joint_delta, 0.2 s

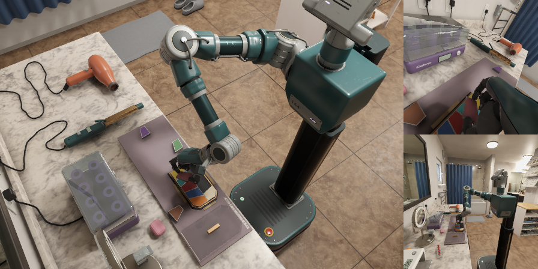R joints 106 22 -128 118 -116 89 -5, 493 -91 56, 28 10 -96, 35 -94 1, 23, tips 17 20 107, 17 72 108, 7 45 63, -10 43 56, -22 42 51. Torso joints 723. Base. Camera 743 355 1047, -33 -46 -82, -82 57 1

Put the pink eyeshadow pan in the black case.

R506534489564398460424485t500510497i501489497m500500500r500500500l500500500 T499 B500500500
